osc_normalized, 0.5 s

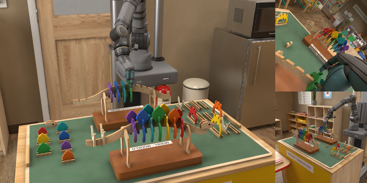R 448 -182 196, 1 1 -100, 100 0 1, 34, tips 13 7 105, 12 70 106, 5 37 56. Base. Camera 1583 -530 653, -87 30 -39, 32 95 0

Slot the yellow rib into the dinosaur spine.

[0.069, 0.094, 0.186, 0.000, 0.000, 0.000, 0.08, -0.001, 0.018, 0.000, 0.000, 0.000, 0.000, 0.000, -0.001, 0.036, 0.000, 0.000, 0.000]
